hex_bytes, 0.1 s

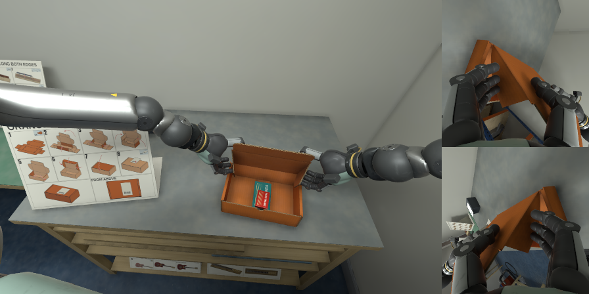R 240 510 388, -49 72 49, 57 69 -45, 55, tips 0 -38 145, 23 35 146, 0 35 146, -23 35 147. L 45 513 431, 65 72 25, 70 -69 17, 55, tips 0 37 145, 23 -36 146, 0 -35 146, -23 -36 146. Base. Camera 684, 0 73 68, 100 0 0

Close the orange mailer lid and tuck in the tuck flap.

7A285C82484D87574890180080080080080080080080080080080080079F7A78267B28818BA8F5800800800800800800800800800800800800800800800
